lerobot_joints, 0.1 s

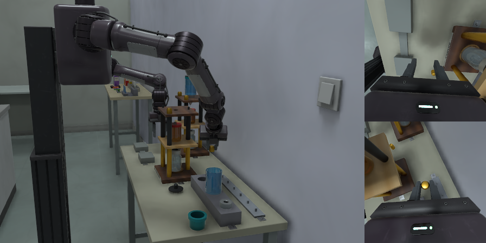R joints 82 31 -124 80 -17 11 -109, 548 -52 157, 17 56 -81, 96 -30 0, 22. L joints 19 57 -38 91 -75 -32 14, 402 346 113, 0 0 -100, 100 0 0, 45. Torso joints 860. Base. Camera 56 -1367 602, 26 94 -23, 97 -26 1
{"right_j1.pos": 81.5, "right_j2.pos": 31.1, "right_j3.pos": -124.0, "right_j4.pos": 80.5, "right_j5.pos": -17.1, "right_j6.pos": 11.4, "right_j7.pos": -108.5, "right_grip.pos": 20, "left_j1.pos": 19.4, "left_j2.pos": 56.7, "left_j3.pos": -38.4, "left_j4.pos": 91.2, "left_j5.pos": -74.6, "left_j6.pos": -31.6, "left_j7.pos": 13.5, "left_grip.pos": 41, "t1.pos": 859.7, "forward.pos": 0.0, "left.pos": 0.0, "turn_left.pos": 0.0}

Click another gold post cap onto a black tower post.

{"right_j1.pos": 90.3, "right_j2.pos": 33.3, "right_j3.pos": -123.8, "right_j4.pos": 85.9, "right_j5.pos": -23.0, "right_j6.pos": 17.3, "right_j7.pos": -110.5, "right_grip.pos": 10, "left_j1.pos": 19.3, "left_j2.pos": 56.7, "left_j3.pos": -38.4, "left_j4.pos": 91.1, "left_j5.pos": -74.5, "left_j6.pos": -31.7, "left_j7.pos": 13.5, "left_grip.pos": 41, "t1.pos": 860.3, "forward.pos": -0.2, "left.pos": -0.1, "turn_left.pos": 0.0}
